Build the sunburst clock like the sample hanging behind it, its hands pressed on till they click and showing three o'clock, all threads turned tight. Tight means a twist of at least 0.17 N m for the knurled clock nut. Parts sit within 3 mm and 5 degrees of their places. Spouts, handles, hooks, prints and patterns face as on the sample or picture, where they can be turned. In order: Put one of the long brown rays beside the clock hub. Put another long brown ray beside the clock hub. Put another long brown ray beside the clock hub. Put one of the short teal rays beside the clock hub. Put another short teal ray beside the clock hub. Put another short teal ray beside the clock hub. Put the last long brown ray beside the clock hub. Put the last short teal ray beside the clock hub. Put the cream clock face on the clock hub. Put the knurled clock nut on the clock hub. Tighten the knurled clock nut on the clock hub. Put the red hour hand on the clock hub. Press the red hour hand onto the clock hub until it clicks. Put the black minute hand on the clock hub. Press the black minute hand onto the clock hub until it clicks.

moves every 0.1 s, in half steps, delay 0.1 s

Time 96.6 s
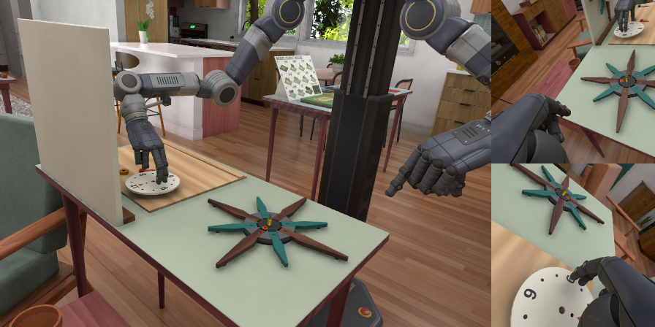C522 R445597466500600500563500422087t515496624i524598625m506598625r490540566l478539560e485550531 L578560379497597526599500512071t515512623i516395624m506456576r490460572l478462565e653531424

Rt500501500i500499500m500499500 Lt500499500i500502500r500499494l501499495
R499488504t500510500i500490500m500490500 L491502509500498500500t500490501i500510501r500499495
R497474506t500512500i500488500m500488500 L477504517500496500500t500487501i500513501
R488472512500516498500t500511500i500489500m500488500 L452510533500492500500t500485501i500515501
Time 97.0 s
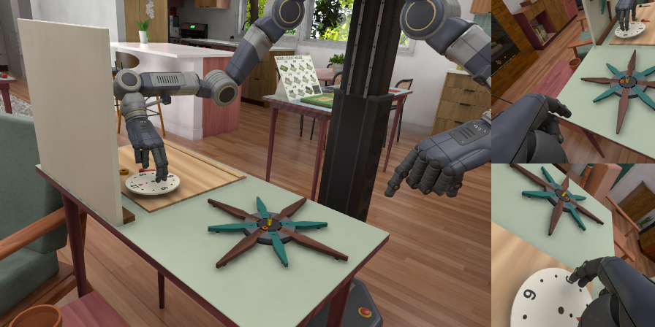C522 R445594466500600500563500422071t515504625i524589626m506590626r490540566l478539560e484550532 L576561380496597526599500514058t515504624i516404625m506456574r490460567l479461560e652532425

R480480523503540494500t500510500i500489500m500488500 L425518549500488500500t500487500i500514500
R476488526506558491500t499500500i500499500m500499500 L407524560500486500500t500487500i500513500e475528504
R476492524506568491500t500505500i500498500m500498500r500500499l501500499 L399526565500484500500t500497500i500501500e470526499
R478496525504570490500t500503500i500496500m500496500r499500500l501500500 L396526566498484500500t500493500i500505500m500500499r500500499l500500499e460528496
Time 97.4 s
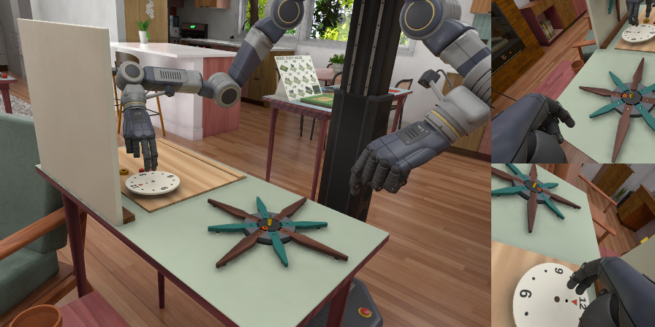C522 R440591471506600502527501404058t515510625i524583626m506583626r490540566l479539559e489553536 L556566392494596526597500524036t515489624i516419625m506456574r490460566l479461560e647538425

R478500525502570488500t500503500i500495500m500495500r499500500 L396526566498484502500t500496500m501500500l500500499e453528492
R478500523500570488500t500504500m500496500r500500501 L396526566500482502500t500496500l500500501e445528489
R478502523500570490500t500504499i500498499m500498499r501500500 L394526566500482502500t500501500i499500500l500500501e435528488
R478504525498570489500t500500499i500499500m500499500 L394526566500482502500t500494499i500507499m500500499l500500499
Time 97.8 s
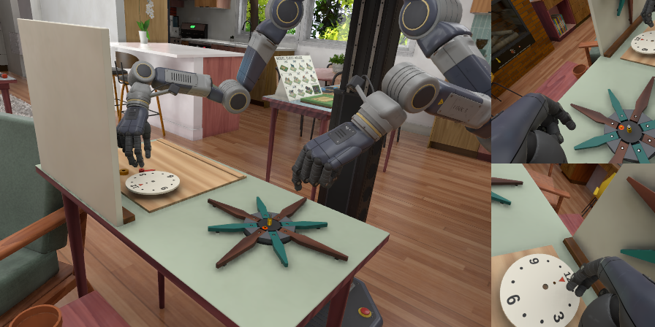C522 R435592476515599497473501404047t515515625i524577625m506577625r490540566l479539559e498558538 L532572407491597524593500536031t515486624i515422625m507456574r490460566l479461560e634544423

R480506525496570489500t500502500i500498500m500498500 L396526566500482500500t500501500i499500500m499500500l501500500
R484512524496570489500t500501500i500501500m501500500 L396526566500482500500t500493500i501507500m499500499l500500499
R487518520493570491500 L397526564500482502500t500500501i500497501m500500501r500500501l500500501e406516495
R492524513495552495500i500501500m500501500 L397528564498482502500e401510496
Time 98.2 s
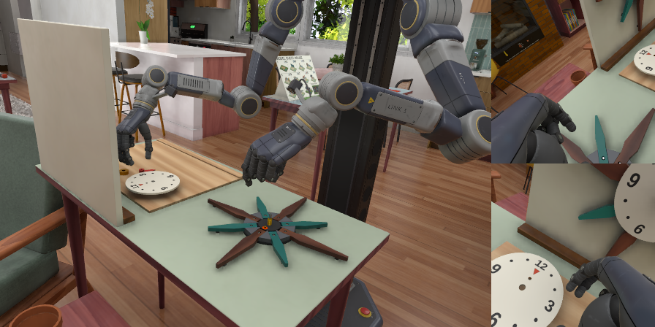C522 R431594480518597484427502432045t515517624i524577625m507577625r491540566l479539559e508562539 L509578422487597523588500548025t515482624i516427625m506456574r490460566l479461559e615549421

R497526506498526498500 L397528564498482500500t500502500e394504501
R500520502 L397528564500482500500e392496507
R502508500 L397528563500482502500e389488513
L397528563500482502500e387484522
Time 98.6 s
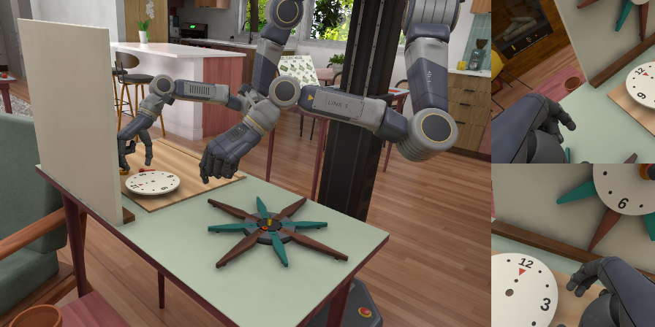C522 R430599481517597481420502441045t515517624i524577625m506577625r491540566l479539559e511563539 L485585436485597521581500559029t515483625i515423626m507456575r490460566l478461560e591548423

L397530563500482500500e383476532
L404534558500482500500e390472541
L413540551498484502500e403472551
L442540533498488502500e434482544
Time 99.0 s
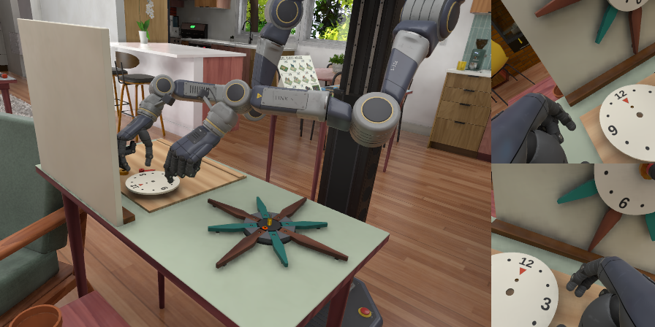C522 R431599481517597481420502440045t515517624i524577625m506577625r491540566l479539559e511563539 L465592449483597519574500567029t515484624i515423626m507456575r490460566l478461560e572544429

L476536512e470494526
L494522499
L503508496
hold
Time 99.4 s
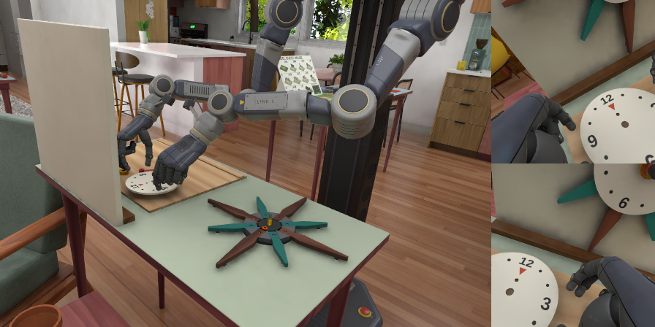C522 R431599481517597481420502440045t515517624i524577625m506577625r491540566l479539559e511563539 L459598452482597518572501570029t515484624i515423626m507456575r490460566l478461560e563542435

L502498498500498500500
hold
hold
hold
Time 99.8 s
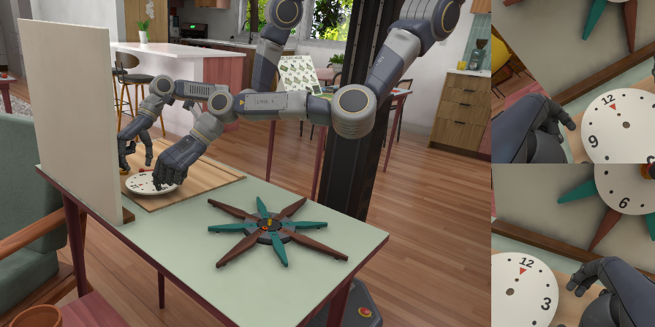C522 R431599481517597481420502440045t515517624i524577625m506577625r491540566l479539559e511563539 L459598452482597517571501570029t515484624i515423626m507456575r490460566l478461560e563542436

hold
R504496499 L505498497
hold
R504498499 L504500499
hold
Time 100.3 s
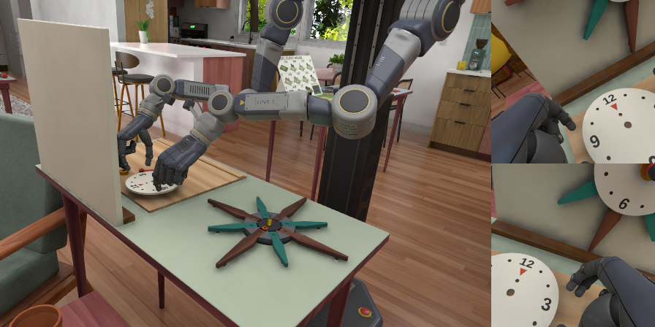C522 R431598481517597481420502440045t515517624i524577625m506577625r491540566l479539559e511563539 L460598451482597517571501571029t515484624i515423626m507456575r490460566l478461560e563542435

hold
hold
Re502500490
Re506500477
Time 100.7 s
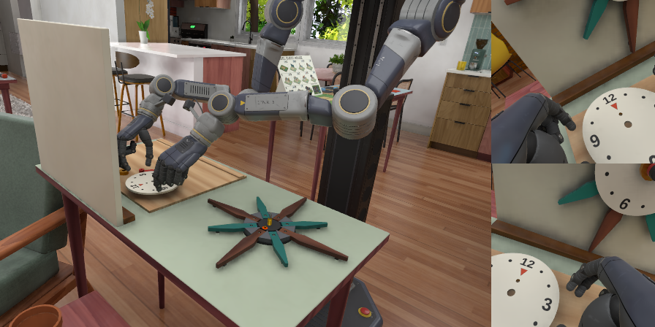C522 R431598481517597481420502440045t515517624i524577625m506577625r491540566l479539559e512563538 L460598451482597517571501571029t515484624i515423626m507456575r490460566l478461560e563542435

Re508500473
Re508500473
Re507500471
R502498500e507498471
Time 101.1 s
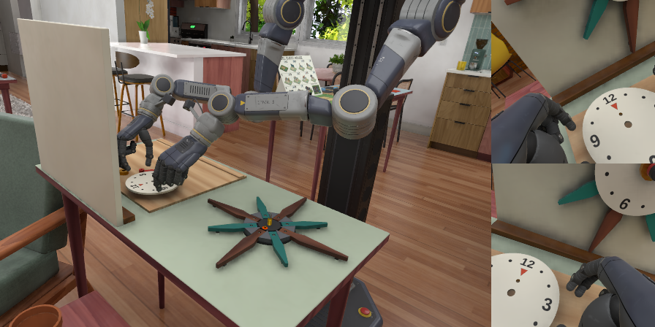C522 R431599481517597481420502440045t515517624i524577625m506577625r491540566l479539559e514563532 L460598451482597517571501571029t515484624i515423626m507456575r490460566l478461560e563542435

Re507498471
Re507496471
Re505496468
Re505494466
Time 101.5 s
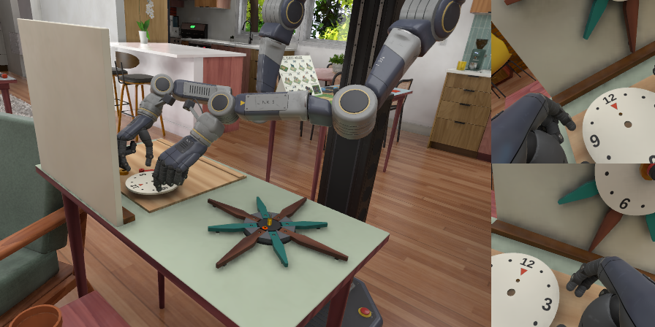C522 R431598481517597481420502440045t515517624i524577625m506577625r491540566l479539559e515563526 L460598451482597517571501571029t515484624i515423626m507456575r490460566l478461560e563542435

Re506492464
Re506490462
Re504490460
Re503488458
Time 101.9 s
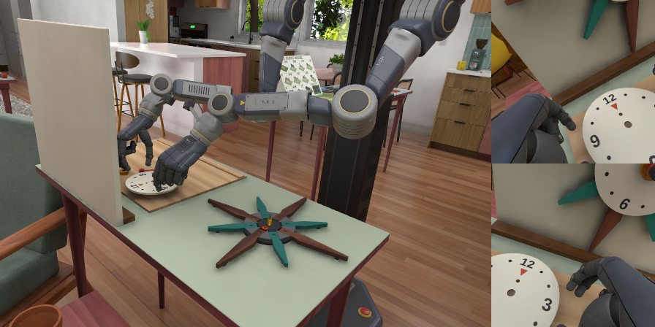C522 R431599481517597481420502440045t515517624i524577625m506577625r491540566l479539559e517561518 L460598451482597517571501571029t515484624i515423626m507456575r490460566l478461560e563542435

Re503484454
Re502480450
Re500476447
Re498472447
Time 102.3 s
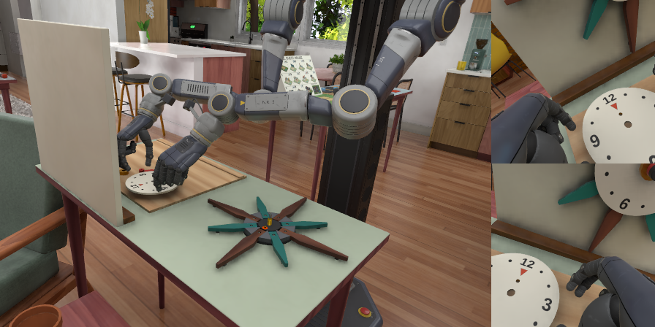C522 R431599481517597481420502440045t515517624i524577625m506577625r491540566l479539559e518557507 L460598451482597517571501571029t515484624i515423626m507456575r490460566l478461560e563542435

Re497468445
Re493464442
Re489458444
R500496500500500500500e486452445
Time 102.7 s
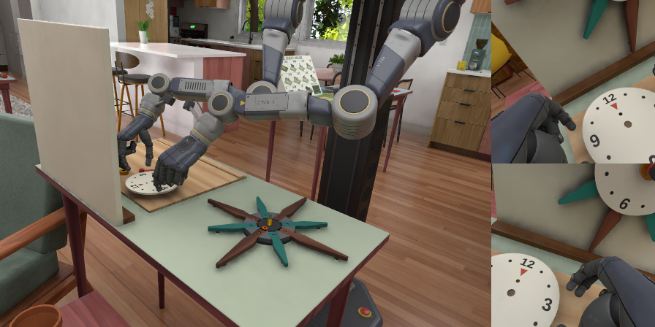C522 R431599481517597481420502440045t515517624i524577625m506577625r491540566l479539559e517549495 L460598451482597517571501571029t515484624i515423626m507456575r490460566l478461560e563542435

Re482448447
R502498500e485456457
Re491476478
hold
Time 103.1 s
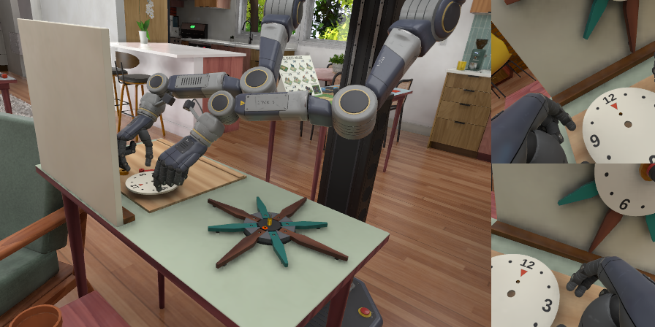C522 R431598481517597481420502440045t515517624i524577625m506577625r491540566l479539559e514540486 L460598451482597517571501571029t515484624i515423626m507456575r490460566l478461560e563542435

hold
R502512500500502500500 L502510502502500500500
R504524501 L502522502
R504522501 L502522502
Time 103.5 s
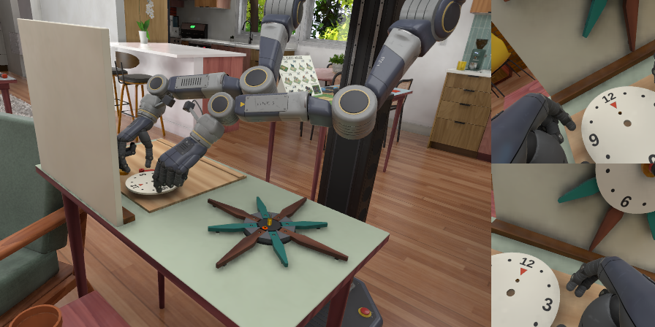C522 R431601481517597481419502441045t515517624i524577625m506577625r491540566l479539559e514541487 L460601451482597518571500571029t515484624i515423626m507456575r490460566l478461560e563542436

R504516499 L500516502500500502500
R507508497 L497508504
R509500493 L497500508
R509498493 L497498508
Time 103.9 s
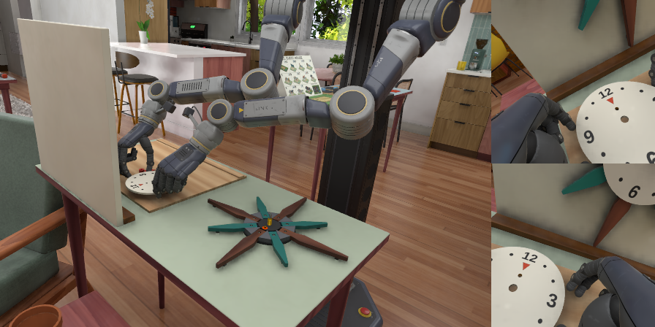C522 R432604480517597480419502441045t515517624i524577625m506577625r491540566l479539559e515542488 L459603452481596518571501570029t515484624i515423626m507456575r490460566l478461560e562542438

R509498495 L497498506
Rt500499500
hold
hold
R503488496t501500501 L502488502
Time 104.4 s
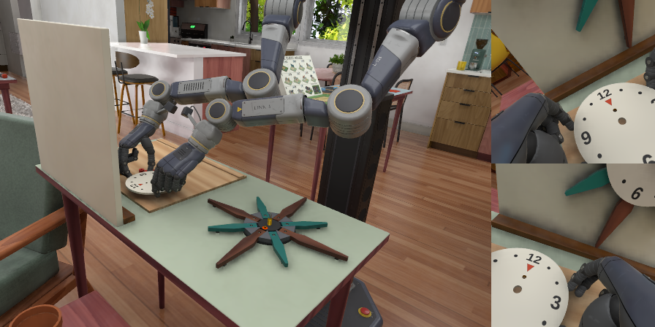C522 R432604480517597481419502441046t514516624i523577625m506577625r491540566l479539559e516542487 L458603453481597518571501571029t514484624i515422626m507456575r490460566l478461560e561542438

R505476497t502500501 L504476501i501501499
R516460490e511486483 L513460496
R529450482500498500500e524484479 L528450490500498500500
R554456468500496500500e548488481 L556456479500496500500
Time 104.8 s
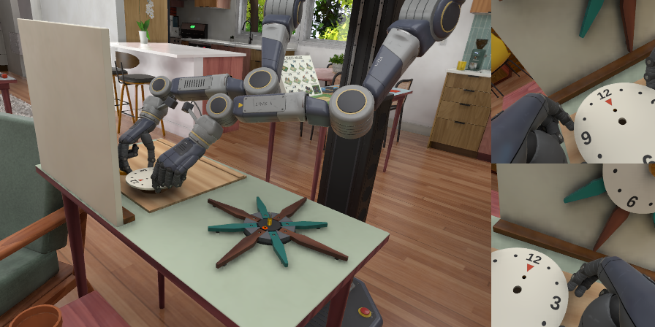C522 R434598478517597481419502441046t514516625i523577625m506577625r491540566l479539559e519540485 L460597452481597518570501571029t514484624i515423625m507456575r490460566l478461560e564543435

R576468457500494500500t503500500e571492485 L578468466500496500500i500501500
R587482451500494500500e584494491 L589482460502496500500e586532471
R589492447498494500500i501499500e585492497 L592492458502496500500t502500500e590534482
R589496447498494500500e585490503 L592498458500496500500i501501501e594536497
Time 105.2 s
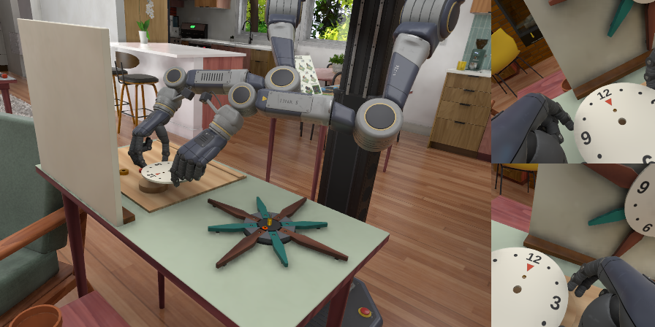C522 R450592469517597481422502438046t514516625i523577625m506577625r491540566l479539559e537539483 L476592444480596517568501574029t514484624i515423625m507456575r490460566l478461560e583550429

R587498449500494498500e584486507 L591500460500494500500t502499500e596534509
R587500449500494498500e582482509 L591498462500494500500e594532521
R589500449500494500500t503501499e579478513 L591498462500496500500e592530533
R587498451500494500500e575474514 L589500462500496498500t503499500e588526544
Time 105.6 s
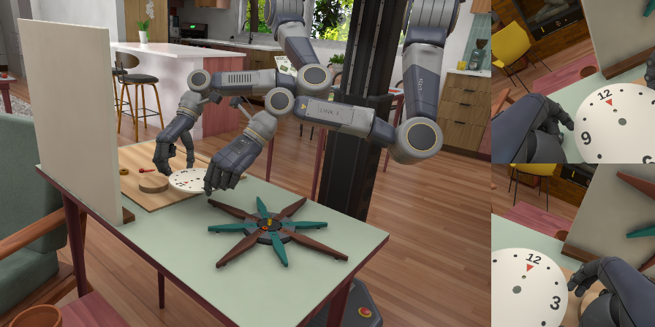C522 R466592459518597482424502435046t515516625i524577625m506577625r491540566l479539559e551536484 L494591435479596516564501576029t514484624i515423626m507456575r490460566l478461560e599556432

R585498451500494500500e568472517 L587500463500496498500e582518547
R585500451498494500500e564470518 L585498463500496500500e582500519
R585500453498494498500 L585498463500496500500e583484497
R585500451500494498500i500499500 L587500463500496500500e586476494
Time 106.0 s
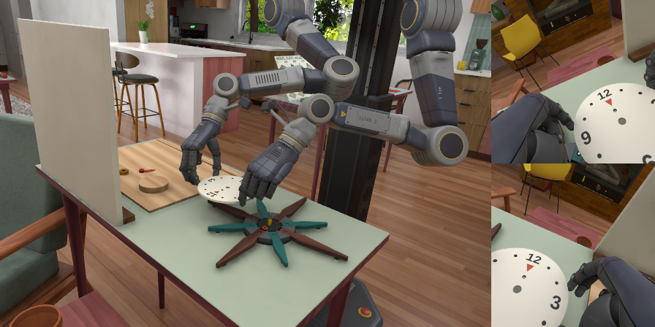C522 R486592448518597483427502432046t515516624i524577625m506577625r491540566l479539559e570528489 L515591424478596515561501579029t515484624i515423626m507456575r490460566l478461560e623558439

R587504451500494500500t502501501 L587502463500494500500e586468492
R578510456500494500500 L578510468i500501499e576466492
R565516464 L565516476502498498500
R540518478i500499500 L538520488
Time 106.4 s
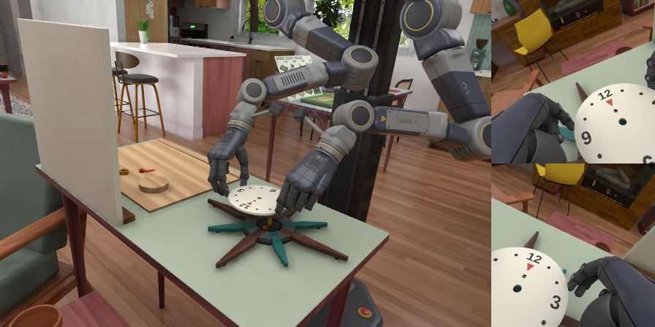C522 R503593438519597484430502429046t515516625i524577625m506577625r491540566l479539559e580523493 L533593415478596514558502581029t515484624i515423625m507456575r490460566l478461560e640551438

R517520493 L512520498
R504514499 L499512504
R500506500 L497504506
Ri500499500 L499500506i501501501
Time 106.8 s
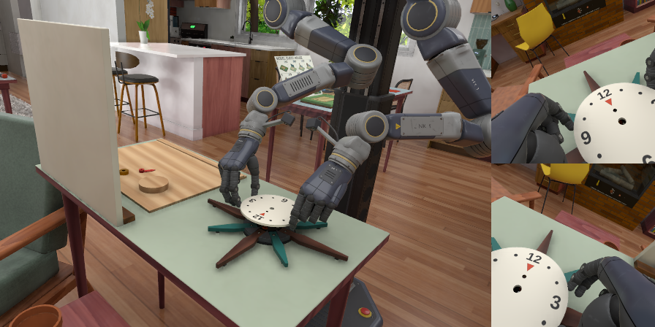C522 R507597436519597484430502429046t515516625i524577625m506577625r491540566l479539559e580523494 L537597414478596515558501581029t515484624i515423625m507456575r490460566l478461560e642550438

hold
hold
R500506500498498500500 L497506508i501502500
R500512500 L497514508500498500500
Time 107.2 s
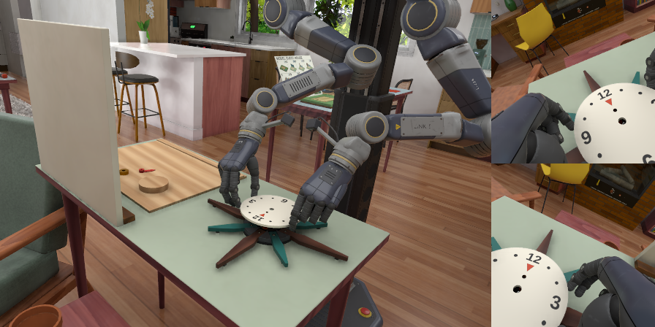C522 R507597436519597484430502428046t515516625i524577625m506577625r491540566l479539559e580524495 L537597414478596515558501582029t515484624i515423626m507456575r490460566l478461560e642550438

R500516500500498500500 L497518508502498500500
R500516498502498500500 L499516508502498502500
R500510498
L497502506
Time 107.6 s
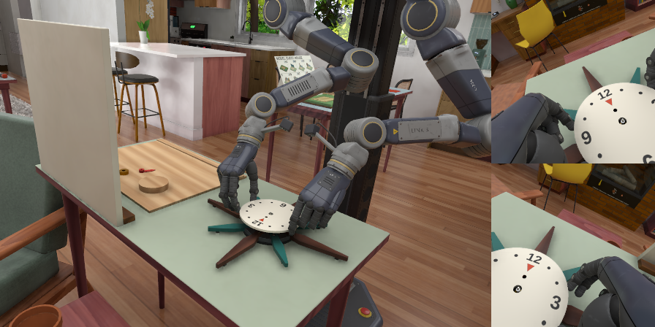C522 R507601436519597485431503427046t515516625i524577625m506577625r491540566l479539559e579526495 L537601414478596515556500583029t515484624i515423626m507456575r490460566l478461560e642551440

hold
R502498500t503501499i500498500 Li500502499
hold
R502500500 Lt501499500
R502504500 L497502508i500501500
